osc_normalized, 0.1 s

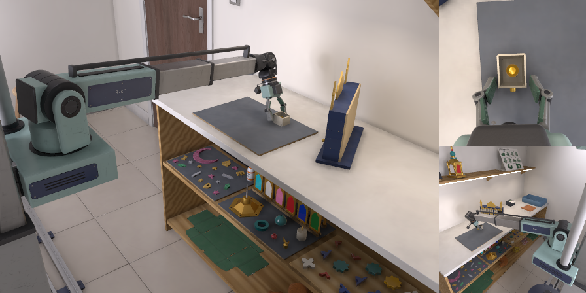R 942 82 30, 0 -42 -91, -100 0 0, 64. Base. Camera -218 -1088 801, 52 70 -49, 81 -59 1

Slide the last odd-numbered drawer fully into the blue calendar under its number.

[0.000, 0.000, 0.000, 0.000, 0.000, 0.000, 0.16, 0.000, 0.000, 0.000]
